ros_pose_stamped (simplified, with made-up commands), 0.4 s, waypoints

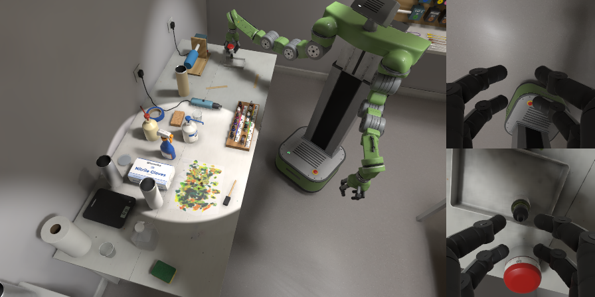R 125 -815 86, 0 0 -100, 78 -63 -1, 28, tips 18 -22 146, 18 22 146, -18 22 146, -18 -21 146. L 559 393 122, 1 0 -100, 39 -92 0, 28, tips 19 22 146, 18 -22 146, -18 -22 146, -18 22 147. Base. Camera 1414 376 1328, -41 -40 -82, -71 70 1
right_pose: {position: {x: 0.1252, y: -0.8153, z: 0.0858}, orientation: {x: -0.902, y: -0.431, z: 0.000, w: 0.003}}
right_gripper: {position: 0.0278}
right_thumb: {thumb_x: 0.0182, thumb_y: -0.0220, thumb_z: 0.1465}
right_index: {index_x: 0.0184, index_y: 0.0217, index_z: 0.1464}
right_middle: {middle_x: -0.0184, middle_y: 0.0217, middle_z: 0.1461}
right_ring: {ring_x: -0.0184, ring_y: -0.0214, ring_z: 0.1464}
left_pose: {position: {x: 0.5594, y: 0.3931, z: 0.1225}, orientation: {x: 0.980, y: 0.198, z: 0.005, w: 0.000}}
left_gripper: {position: 0.0276}
left_thumb: {thumb_x: 0.0186, thumb_y: 0.0218, thumb_z: 0.1464}
left_index: {index_x: 0.0184, index_y: -0.0218, index_z: 0.1462}
left_middle: {middle_x: -0.0184, middle_y: -0.0216, middle_z: 0.1463}
left_ring: {ring_x: -0.0184, ring_y: 0.0216, ring_z: 0.1465}
base: {forward: 0.0000, left: 0.0000, turn_left: 0.000}

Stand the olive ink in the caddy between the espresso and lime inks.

right_pose: {position: {x: 0.1256, y: -0.8155, z: 0.0617}, orientation: {x: -0.902, y: -0.432, z: 0.001, w: 0.001}}
right_gripper: {position: 0.0183}
right_thumb: {thumb_x: 0.0182, thumb_y: -0.0170, thumb_z: 0.1464}
right_index: {index_x: 0.0184, index_y: 0.0167, index_z: 0.1464}
right_middle: {middle_x: -0.0184, middle_y: 0.0136, middle_z: 0.1461}
right_ring: {ring_x: -0.0184, ring_y: -0.0173, ring_z: 0.1464}
left_pose: {position: {x: 0.5590, y: 0.3934, z: 0.1223}, orientation: {x: 0.980, y: 0.198, z: 0.005, w: 0.001}}
left_gripper: {position: 0.0280}
left_thumb: {thumb_x: 0.0186, thumb_y: 0.0219, thumb_z: 0.1464}
left_index: {index_x: 0.0184, index_y: -0.0226, index_z: 0.1462}
left_middle: {middle_x: -0.0184, middle_y: -0.0211, middle_z: 0.1462}
left_ring: {ring_x: -0.0184, ring_y: 0.0214, ring_z: 0.1467}
base: {forward: 0.0000, left: 0.0001, turn_left: 0.000}
